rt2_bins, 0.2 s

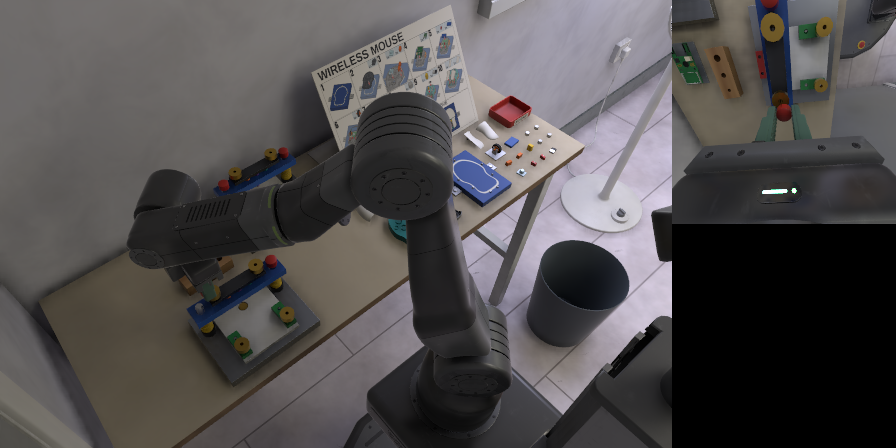R 426 277 156, 0 -1 -100, -100 0 0, 21. Base. Camera -125 396 945, 51 -38 -77, -62 -79 -2

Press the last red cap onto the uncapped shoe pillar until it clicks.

0 130 140 117 128 127 130 255 128 128 128
